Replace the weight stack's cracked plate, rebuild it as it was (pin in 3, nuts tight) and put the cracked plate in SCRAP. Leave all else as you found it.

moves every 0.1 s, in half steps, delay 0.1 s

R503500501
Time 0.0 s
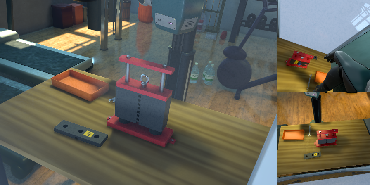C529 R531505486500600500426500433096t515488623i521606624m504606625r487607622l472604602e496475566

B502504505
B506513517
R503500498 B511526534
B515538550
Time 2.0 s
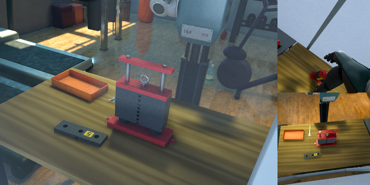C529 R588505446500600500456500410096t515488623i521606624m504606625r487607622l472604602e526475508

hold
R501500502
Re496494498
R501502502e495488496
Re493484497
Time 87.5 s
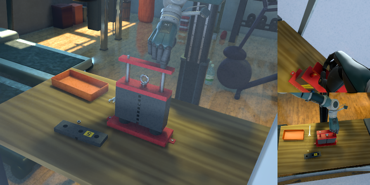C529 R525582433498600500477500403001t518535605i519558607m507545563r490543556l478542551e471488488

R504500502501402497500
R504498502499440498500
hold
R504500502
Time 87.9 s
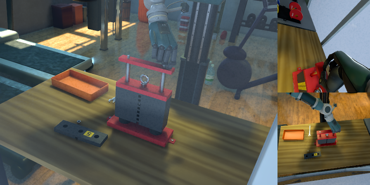C529 R526582433498600500534501406001t517535605i519558608m507545563r490543556l478542551e465483497

hold
Rt501504499i500494497
Rt500501500i500498500
Rt500499500i500501500
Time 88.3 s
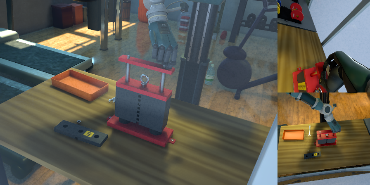C529 R526582433498600500534500406001t517535605i518558608m507545563r490543556l478542551e465483497

Rt500498500
Rt500497501i500501499
Rt500497500i500502499
hold
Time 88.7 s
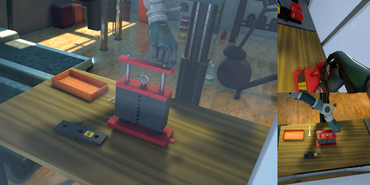C529 R526582433498600500534500406005t517533606i519561608m507545563r490543556l478542551e465483497

R502500499i500502500
hold
R503500501500494500500m500499504r500500503l500499501e497506502
R504498500500490500500t500499501i499501500m500499506r500499504l501498505e493504507
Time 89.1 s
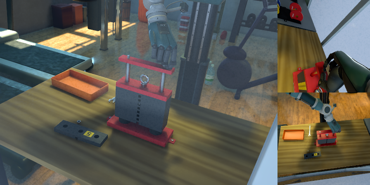C529 R525582433499600500534501406007t517532605i519563608m507545563r490543556l478542551e465484497

R502498499499490498500m500500506r500498507l500499504e496502505
R502498499500490500500m499500506l500499503e496498505
R503500501500490500500m499500505r500501503l500500502e498500501
R504500500500490500500m500500504r500500502
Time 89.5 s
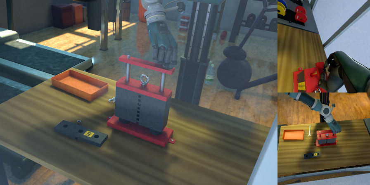C529 R525582432499600500541500409008t517531606i518564608m506544571r490541563l478540556e464484498

Rr500500502l501500502e500500500
hold
Rm500500501r500500502l500500502
Rr500499501
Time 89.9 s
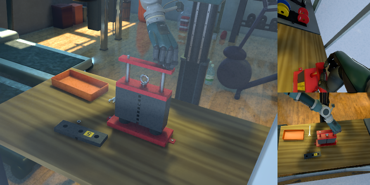C529 R525582432499600500545500410008t517531606i518564608m506544574r490541566l478540559e464484498

Rt500503500i500497500l500499501
Rt500504500i500495500
Ri501495500
Ri501495500
Rt500497500i500497500
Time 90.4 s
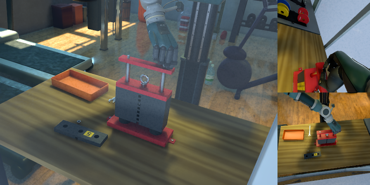C529 R526582432499600500544500410003t517534606i518560608m506544574r490540566l478539559e464484498

Rt501499499i500498498
Rt501503498i500497497m500500497r500501498l501501498
Rt501505498i501495497r500500497
Rm500500497r500500497l501501497
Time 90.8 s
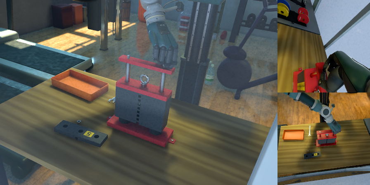C529 R526582432499600500544500410003t518533605i518558607m506544574r490540566l478539559e464484498

R504494502t500505499i501494498m500500497r500500497
R504488502m500500497r500500497l500500498e495496508
R504484502t500505498i501493497m500500497r500500497l500500498e494500509
R504484502t500506498m500500497r500500497l500500498e495500508
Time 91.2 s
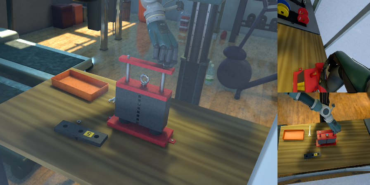C529 R526581432499600500544500410002t518534606i518558608m507544569r490540562l479540556e464484499

hold
Rm500500497r500501497l500501498
hold
Rt501506497m500500497l500501498
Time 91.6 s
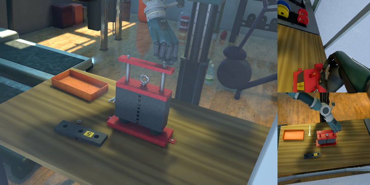C529 R526579432499600500544500410002t517534606i518558608m507544566r490540559l479540553e463484500

R503498505500502500500m500501498r500501499
R506494513500514500500
R510488524501530502500
R516486540501548502500r499501499l500501499
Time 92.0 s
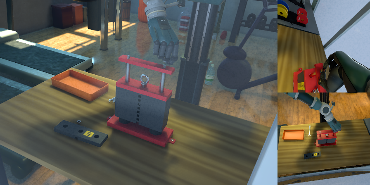C529 R526578434499600500538501407002t518534606i518558608m507545563r490542557l478541551e461486501

R517488550500566500500
R515498561498584501500
R510508569498598501500e524542452
R502526572500604500500e539552438
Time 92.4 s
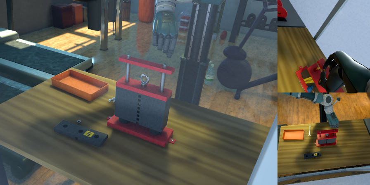C529 R528576443500600500495500400002t518534606i518558608m507545563r490542556l478542551e461493500

R495544574501604502500
R486566575501604502500
R480584574501602502500e543584456
R476598571501594502500e540564466
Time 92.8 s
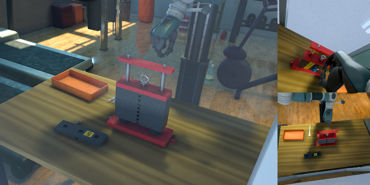C529 R527584458501600499428500431002t518534606i518558608m507545563r490542556l478542551e469508488

R476604567501586502500e526570486
R477608564503578501500
R477610562503572501500
R477610562501566502500
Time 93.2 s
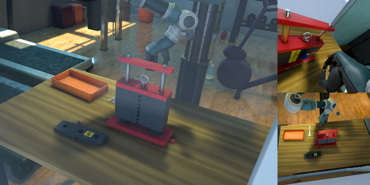C529 R522606472500600499401500488002t518534606i518558608m507545563r490542556l478542551e474524485

R481608559500562500500
R484606557500558500500
R489604554500554500500
R493592549500546500500
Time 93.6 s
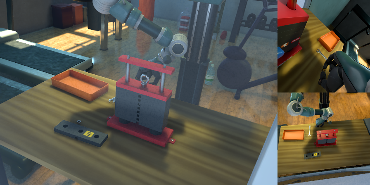C529 R517630485500600500406500534002t518534606i518558608m507545563r490542556l478542551e474543495

R496576538500536500500e504554545
R499560524500522500500
R500548512500510500500
R502532503
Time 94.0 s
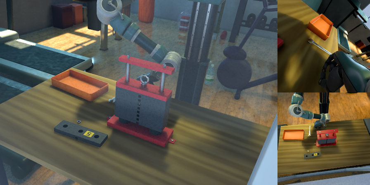C529 R515647494500600500419500558002t518534606i518558608m507545563r490542556l478542551e475555503

R503520501
hold
hold
hold
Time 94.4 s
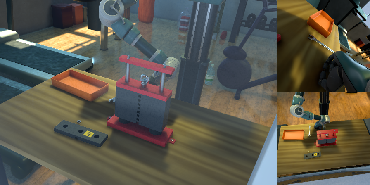C529 R515652494500600500420500559002t518534606i518558608m507545563r490542556l478542551e477557504

R503502501
R503504501
hold
R503504501500500500500
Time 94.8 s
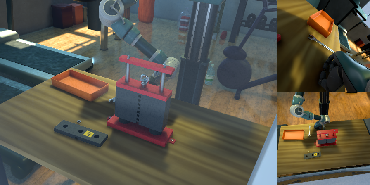C529 R515652494499600500419500559002t518534606i518558607m507545563r490542556l478542551e477557504

hold
hold
Rt500503499i501497499
Rt499500500i500499500
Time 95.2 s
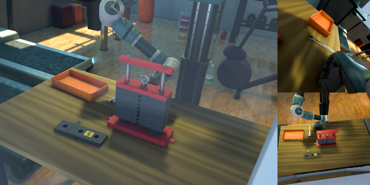C529 R515652494499600500420499559002t518534606i518557607m507545563r490542556l478542551e477557504

Rt500499500i500501500
Rt500498500i500502500
Rt500497500
Rt500497500i499503500
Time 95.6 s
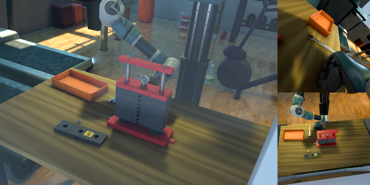C529 R515652494499600500420499559004t518533606i519558607m507545563r490542556l478542551e477557504

Rt500494501i499508501m500499504r500500503l500498503
Rt499494501i498509502m500498507r500499504l500499503
Rt499494502i498509502m500498507r500498507l501498506
Ri499506502m500500506l501499503
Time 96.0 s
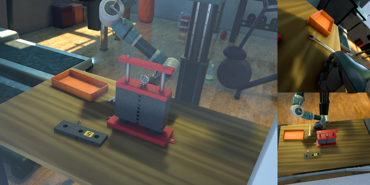C529 R515652494499600500420500559010t518529605i518564606m507544567r490542558l478541553e477557504

R503496501t500499502i499503502m500501505r500499506l501499505
R503488501t500501500i500499500r500500503
R501476502t500504499i501495499m500500499r500501500l501500501
R501466502t500506497i501492497m500500497r500500497l501500497
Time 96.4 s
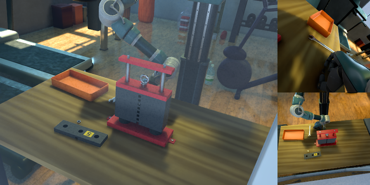C529 R515651494500600500420500559014t517526607i517568608m507544574r490540565l479539558e476557504

R503464501t501506498i501494498m500500497r500500497l501500497
R503472501t500499501i499502501m500500502r500500502l500500502
R503482501m500500502r500500502l500500503
Ri499504502m500500502r500500502l500500502
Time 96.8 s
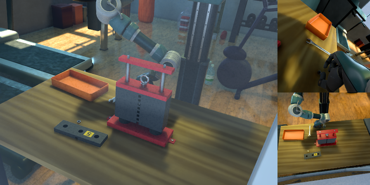C529 R515645494500600500420500559005t518532605i518561606m507543571r490540563l479539557e474554504

Rm500500501r500500501l500500501
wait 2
Rt500499501i500502502m499500501
Rt501493509i499509511m499501511
Rt501482516i501524517m498513534
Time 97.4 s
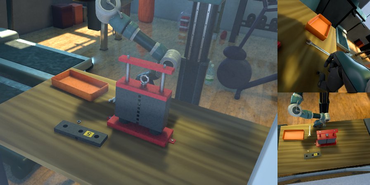C529 R515644494500600500420500559011t517529607i517566608m506543574r490540566l479539559e474553503

Rt498467515i505533513m499542547
Rt499470508i504526505m501554538
Rt499479501i505512500m502543516
Rt499490499i503503500m501521502
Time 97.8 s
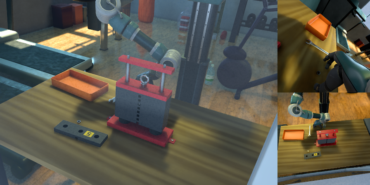C529 R515644494500600500420500559077t516498624i520600625m505579623r490540566l479539559e474553503

Ri503503499m500512499
Ri501503499
Rm500505500
R504492495497498499500t500505501i500492501m500492500
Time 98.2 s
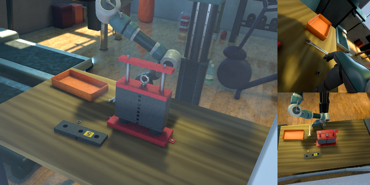C529 R515644494500600500420500559096t515488623i524605624m506604625r490540566l479539559e474553503

R505482485491496496500t500511501i500486501m500488500
R505470471482492490500t500515501i500486501m500489500
R505460455474486481500t499513500i500489500m500489500
R506450437466482476500t499512500i500489500m500488500
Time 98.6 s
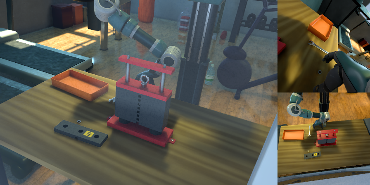C529 R516640490503600493418506557079t516499624i524592626m506595625r490540566l479539559e471551504

R506442427464480473500t500513500i500489500m500488500
R508438422467482474500t500513500i500489500m500488500
R508436419471484476500t500510500i500495500m500490500
R509440424478486481500t500502500i500495500m500495500
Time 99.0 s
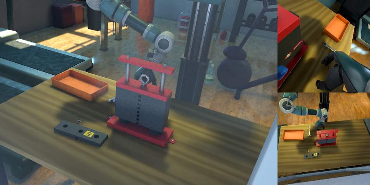C529 R518628475524593472415534540050t515515625i524578626m506580626r490540566l479539559e462540507

R510446433486490485500t500502500m500497500
R505460445492496491500i500497499
R501478460t501507499i500496499m500496499r500500498l500500498
R496492467t500501500i500499500m500499500r500500501l501500500
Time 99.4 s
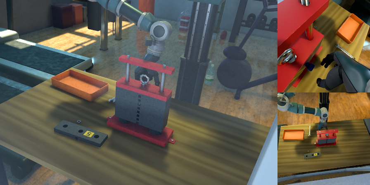C529 R519616458537585463417548529039t515519624i524573625m506574625r490540566l479539559e459532507

R493502469i500501500r500500501l500500501
R489504471498498501500r500500501
R490504476i500501500
R494502483
